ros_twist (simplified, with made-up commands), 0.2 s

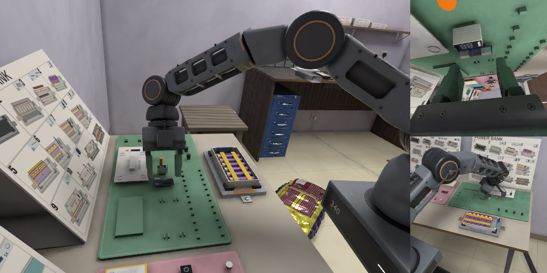R 584 -111 849, -8 52 -85, -99 -16 0, 53. Base. Camera 555 385 1192, -10 -89 -44, -99 7 9

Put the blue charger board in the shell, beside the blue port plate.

twist: {linear: {x: -0.001, y: -0.001, z: -0.029}, angular: {x: 0.00, y: 0.00, z: 0.00}}
gripper: {position: 0.053}
cmd_vel: {linear: {x: 0.000, y: 0.000}, angular: {z: 0.00}}
